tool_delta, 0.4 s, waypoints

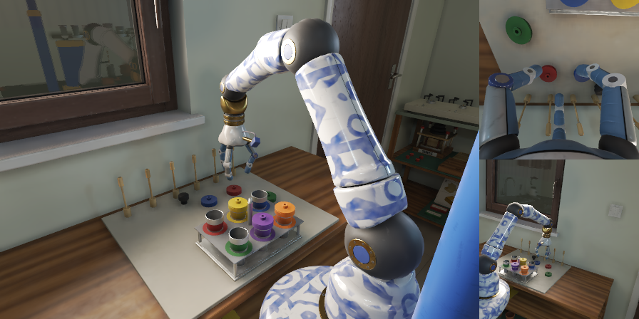R -16 404 802, 0 100 -2, -98 -1 -20, 62, tips 0 -39 146, 34 20 147, -34 20 147. Base. Camera 522, 0 42 91, 100 0 0

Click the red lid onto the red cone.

R450494546499498500501t500500500i500500500m499500500
